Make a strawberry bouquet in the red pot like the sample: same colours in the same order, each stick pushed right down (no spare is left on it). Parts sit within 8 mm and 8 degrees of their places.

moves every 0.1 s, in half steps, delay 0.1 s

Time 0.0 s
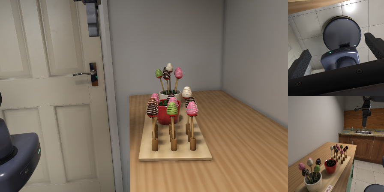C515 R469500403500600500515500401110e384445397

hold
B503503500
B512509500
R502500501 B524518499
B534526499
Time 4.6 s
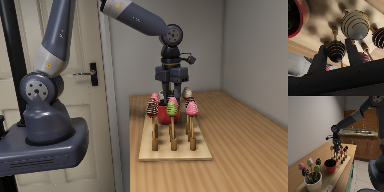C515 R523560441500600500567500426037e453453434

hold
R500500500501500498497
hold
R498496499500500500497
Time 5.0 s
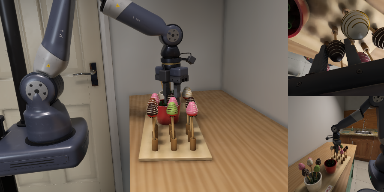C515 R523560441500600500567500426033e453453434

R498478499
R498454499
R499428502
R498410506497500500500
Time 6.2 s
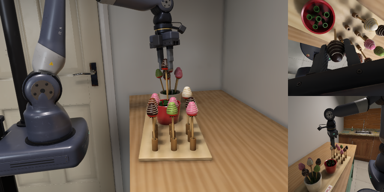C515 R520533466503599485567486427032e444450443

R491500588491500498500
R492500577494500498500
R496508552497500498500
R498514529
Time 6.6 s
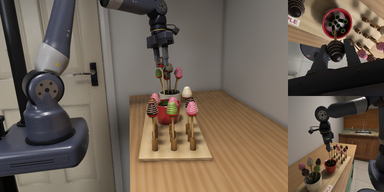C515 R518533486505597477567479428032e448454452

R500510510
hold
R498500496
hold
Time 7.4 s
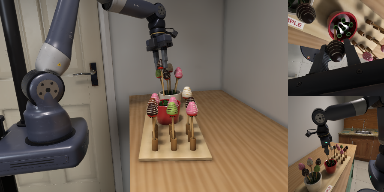C515 R518536489506597475567477429032e449455455

R502548484498500499500
R502552484
R501546486
R501536488
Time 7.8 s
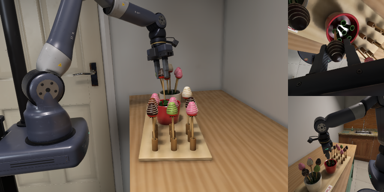C515 R519547487507596474567476430032e451456456

R500524493
R499510494
R498508496
hold
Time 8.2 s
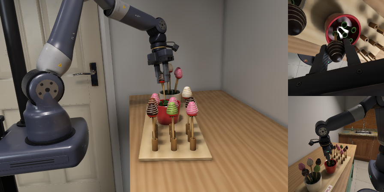C515 R519550486508596474567476430032e453457457

hold
R500500497500500500500
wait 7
R500498497500500500515
hold
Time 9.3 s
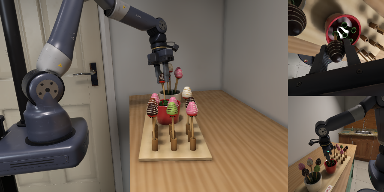C515 R519550486507596474567476430033e453457457

R498498499
hold
hold
R497486500
R496466505499500502500
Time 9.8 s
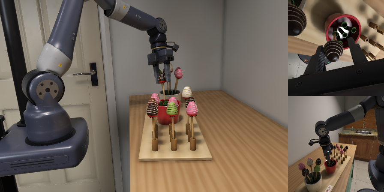C515 R519550486507596474567476430047e453457457

R495450506
R494446505
R488458479504500501500
R482476444509500502497
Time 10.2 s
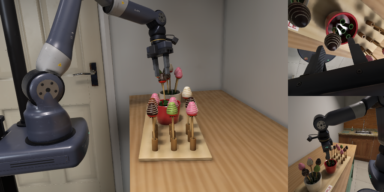C515 R519541487507596473567476430047e450456456

R478496416513502502500
R475508404518502503500
R474514398519500504500
R474512398518500506500
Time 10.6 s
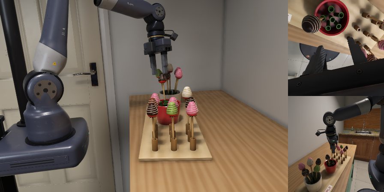C515 R515539472505598483567484427045e442450445

R474510398518500506500
R476508402516500505500
R480512420510500503500
R485518446504500501500
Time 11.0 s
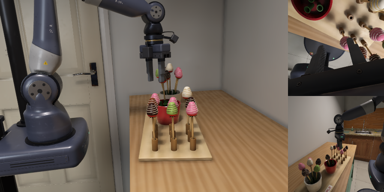C515 R509542450500600497567498426044e434447435

R492516471
hold
hold
R500502500500500500497
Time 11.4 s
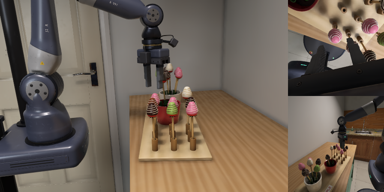C515 R508545442500600499567500426044e433447433

R502518501
R502538504502500501497
R501556506
R500564503
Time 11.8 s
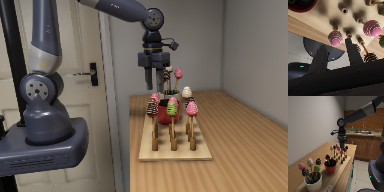C515 R508549443499600500568500426038e436448434

R502550501
R500532500
R498514499
hold
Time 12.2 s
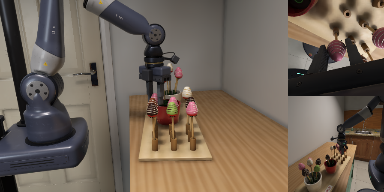C515 R508560443499600500568501426038e442449434

hold
R498498499501502498497
hold
R498498499500500500500
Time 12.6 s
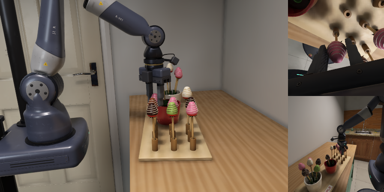C515 R508561443500600500567501426038e442449434

R501500498500498500497
hold
R498500499500500500497
hold
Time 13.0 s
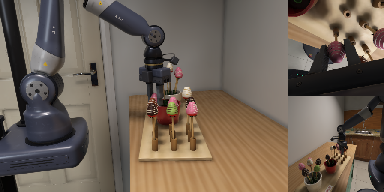C515 R508560443500600501568501426033e442449434

hold
R500496500
R500478500
R498454499
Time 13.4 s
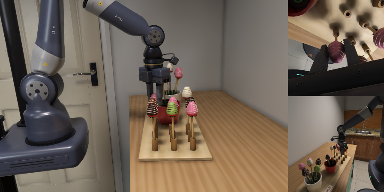C515 R508560443500600500567500426032e442449434

R500428500499500502500
R503410502498500503500
R511410516496500505500
R522420531496500509500
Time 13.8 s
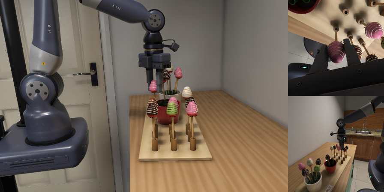C515 R508546444499600499567500426032e435447434

R536448549494500511500
R548472566493500512500
R553490575493500512500
R555500577493500512500
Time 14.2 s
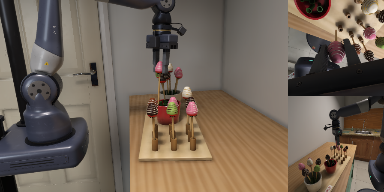C515 R516533454491599495567502426032e442449437

R557502578494500511500
R556502575494500511500
R551500571496500509500
R546504565498500506500
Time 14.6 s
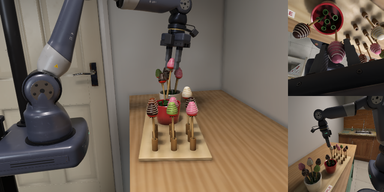C515 R528533471482598489567504426032e460458448

R532510547498500503500
R518514526
R506508509
hold
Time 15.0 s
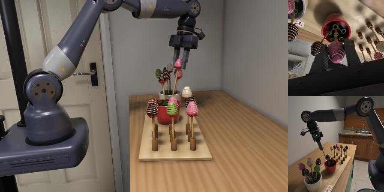C515 R536536482479597487567504426032e471468455

hold
hold
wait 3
R498498496
hold
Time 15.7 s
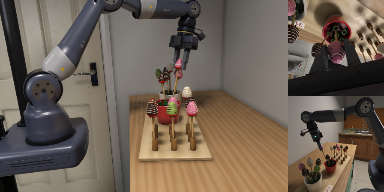C515 R536536483479597487567504426032e471468455

hold
R497498498
hold
R497502498
R497508500501500498500
R493522500
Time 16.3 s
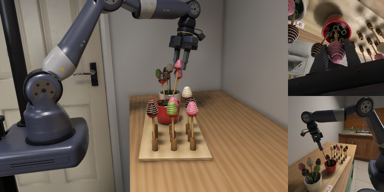C515 R535537482479597487567504426032e471467455

R488538496
R488548493
R489550492
R489542492
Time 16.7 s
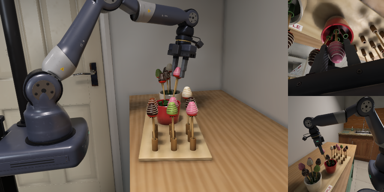C515 R534546482480597487567504426032e470467455

R492528494
R494514495
R495506496
R497506498
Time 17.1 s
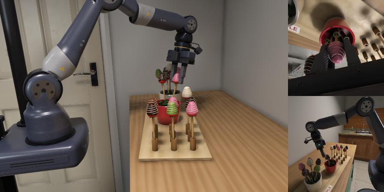C515 R532550481480597488567504426032e470467455

hold
hold
R498498499
hold
hold
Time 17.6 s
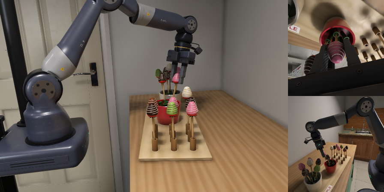C515 R533550481480597488567504426032e471467455

hold
R498498499501500498515
hold
R498498496500500500500
hold
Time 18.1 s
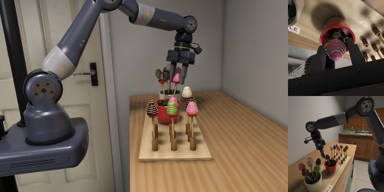C515 R532550481480597488567504426047e470467455

R500492500
R503474502
R508450503
R513424502501500498500
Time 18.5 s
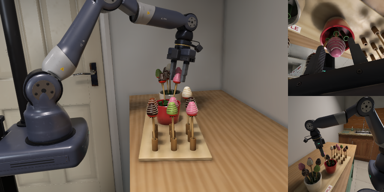C515 R533547482480597488567504426047e470467455

R512414494
R505424474502500497500
R497448448504500495497
R486472422505500494500
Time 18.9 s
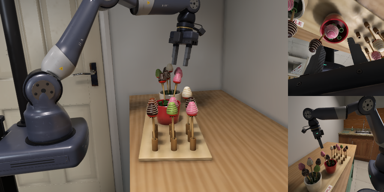C515 R536531478482598489567504426047e469465453

R479494409503500492500
R475512404503500492500
R472520404504500491500
R472524404504500491500
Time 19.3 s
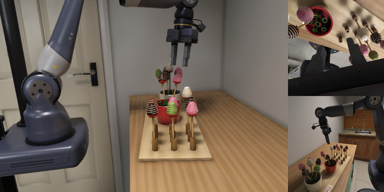C515 R532531459487599493567503426044e460457443

R471524406504500491500
R472524404504500491500
R474522405504500491500
R474522405505500494500
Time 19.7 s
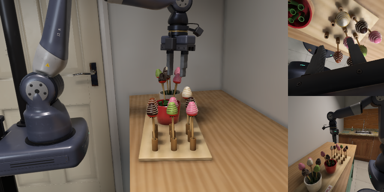C515 R526536438494600497567501426044e450452434

R473522407502500494500
R473524410502500494500
R478524423502500494500
R485526446
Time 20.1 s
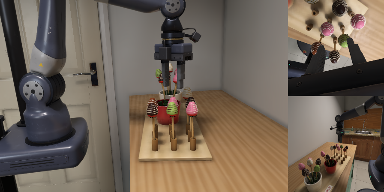C515 R521541418499600500567501426044e444450428

R492522471
hold
R498502499
hold
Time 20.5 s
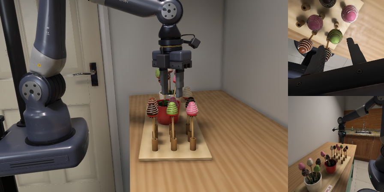C515 R519545413500600500567500426044e444450426

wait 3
R499500502
R500500503
hold
hold
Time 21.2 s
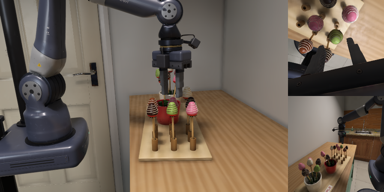C515 R519545413500600500567500426044e444450426

hold
R498518499500498500497
R499540502
R500556500501500498497
R500562500501500498497
